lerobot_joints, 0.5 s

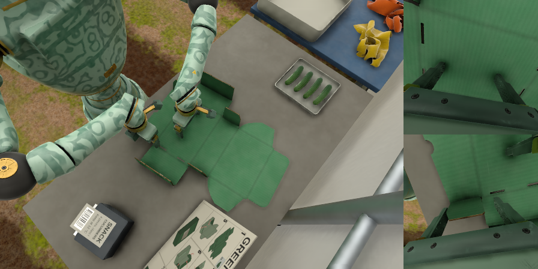R joints 94 32 -113 116 99 -82 21, 388 -122 44, -1 -1 -100, 100 0 -1, 93. L joints 84 11 -102 81 102 -87 100, 479 16 15, 1 0 -100, 1 -100 0, 104. Torso joints 298. Base. Camera 709 -260 813, -19 31 -93, 84 54 1
{"right_j1.pos": 94.4, "right_j2.pos": 32.1, "right_j3.pos": -113.4, "right_j4.pos": 116.0, "right_j5.pos": 98.7, "right_j6.pos": -82.0, "right_j7.pos": 20.7, "right_grip.pos": 84, "left_j1.pos": 84.0, "left_j2.pos": 10.7, "left_j3.pos": -102.0, "left_j4.pos": 81.1, "left_j5.pos": 102.4, "left_j6.pos": -87.3, "left_j7.pos": 100.1, "left_grip.pos": 95, "t1.pos": 297.7, "forward.pos": 0.0, "left.pos": 0.0, "turn_left.pos": 0.0}

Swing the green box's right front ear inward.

{"right_j1.pos": 99.3, "right_j2.pos": 32.6, "right_j3.pos": -110.7, "right_j4.pos": 113.2, "right_j5.pos": 103.9, "right_j6.pos": -84.1, "right_j7.pos": 16.6, "right_grip.pos": 84, "left_j1.pos": 83.1, "left_j2.pos": 10.5, "left_j3.pos": -102.3, "left_j4.pos": 80.2, "left_j5.pos": 101.6, "left_j6.pos": -86.7, "left_j7.pos": 99.5, "left_grip.pos": 95, "t1.pos": 297.1, "forward.pos": 0.0, "left.pos": 0.0, "turn_left.pos": 0.0}
